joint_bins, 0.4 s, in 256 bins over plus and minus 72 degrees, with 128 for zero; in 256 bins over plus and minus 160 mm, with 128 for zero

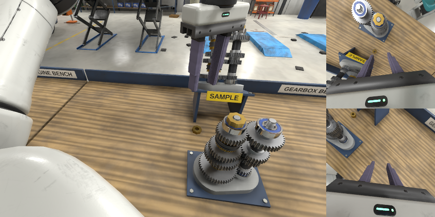R joints 96 42 -86 77 -74 76 -31, 593 -173 145, 19 41 -89, 91 -41 0, 46. L joints 127 37 -105 88 -61 99 -61, 464 201 251, 0 0 -100, -94 35 0, 51. Torso joints 317. Base. Head 40 40. Camera 135 55 456, 58 49 -64, 65 -76 0

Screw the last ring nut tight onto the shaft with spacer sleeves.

128 128 128 128 128 128 128 91 127 130 123 131 126 122 157 101 128 128 128 128 128 128
